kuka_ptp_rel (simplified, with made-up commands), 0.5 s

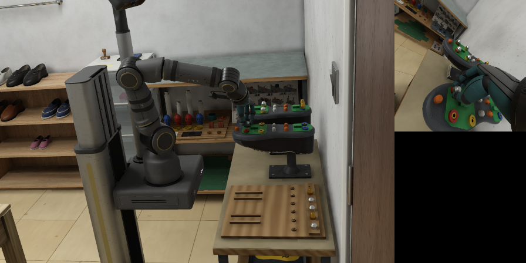R joints -43 -21 -43 120 22 60 -72, 370 57 188, 0 0 -100, 45 89 0, 10, tips 10 27 104, 21 47 105, 5 51 105. Torso joints 406. Base. Camera 515 -1448 790, -19 90 -38, 98 17 -11

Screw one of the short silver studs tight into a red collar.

PTP_REL {A1 15.10, A2 -5.68, A3 18.87, A4 7.84, A5 -10.23, A6 -12.84, A7 33.37}
GRIP(0.0)
SET_thumb({thumb_x 1.6, thumb_y 4.9, thumb_z -3.2})
SET_index({index_x -0.7, index_y -2.5, index_z -0.7})
SET_middle({middle_x -0.5, middle_y -3.8, middle_z -1.6})
